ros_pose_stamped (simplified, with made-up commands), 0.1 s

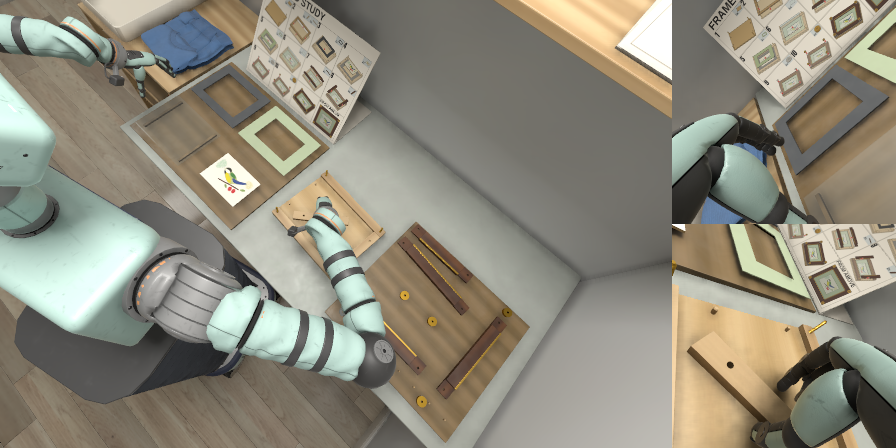R 391 -271 29, 0 0 -100, 91 41 0, 22, tips 13 15 104, 13 63 105, 5 37 62. L 447 284 160, 0 -1 -100, -99 17 0, 81, tips 13 10 103, 18 -89 104, 3 -89 105. Base. Camera 82 -412 871, 35 10 -93, 49 -87 8
right_pose: {position: {x: 0.3907, y: -0.2715, z: 0.0294}, orientation: {x: 0.543, y: 0.840, z: -0.001, w: 0.002}}
right_gripper: {position: 0.0220}
right_thumb: {thumb_x: 0.0130, thumb_y: 0.0151, thumb_z: 0.1045}
right_index: {index_x: 0.0130, index_y: 0.0629, index_z: 0.1051}
right_middle: {middle_x: 0.0053, middle_y: 0.0365, middle_z: 0.0623}
left_pose: {position: {x: 0.4471, y: 0.2843, z: 0.1603}, orientation: {x: 0.645, y: -0.764, z: 0.002, w: 0.002}}
left_gripper: {position: 0.0806}
left_thumb: {thumb_x: 0.0127, thumb_y: 0.0103, thumb_z: 0.1033}
left_index: {index_x: 0.0178, index_y: -0.0890, index_z: 0.1043}
left_middle: {middle_x: 0.0034, middle_y: -0.0895, middle_z: 0.1053}
base: {forward: 0.0000, left: 0.0000, turn_left: 0.000}

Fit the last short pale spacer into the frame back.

right_pose: {position: {x: 0.3901, y: -0.2717, z: 0.0263}, orientation: {x: 0.543, y: 0.840, z: -0.001, w: 0.002}}
right_gripper: {position: 0.0218}
right_thumb: {thumb_x: 0.0130, thumb_y: 0.0162, thumb_z: 0.1044}
right_index: {index_x: 0.0130, index_y: 0.0622, index_z: 0.1051}
right_middle: {middle_x: 0.0053, middle_y: 0.0366, middle_z: 0.0629}
left_pose: {position: {x: 0.4470, y: 0.2845, z: 0.1603}, orientation: {x: 0.645, y: -0.764, z: 0.002, w: 0.002}}
